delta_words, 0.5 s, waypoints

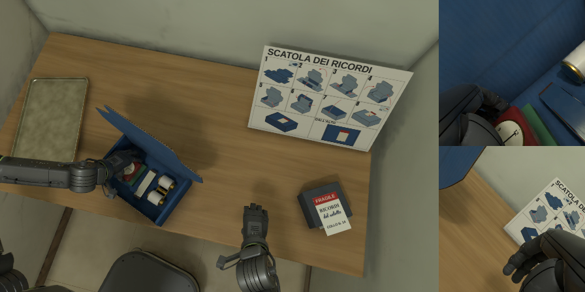R 70 856 86, 2 98 21, 9 -21 97, 26, tips 12 20 105, 18 58 105, 3 59 105, -11 59 102, -23 61 92. L -301 954 256, 3 100 -3, -57 -1 -82, 70, tips 13 2 104, 18 -81 106, 4 -81 105, -10 -81 102, -23 -80 90. Base. Camera 1769, -1 94 33, 100 1 0

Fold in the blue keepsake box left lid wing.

R right 0 close 1t500500500m500501499r500501499l500500500 L left 1 tipaway 0 open 10t499507499i500493499m500492500r500492500l499492496 B500500500
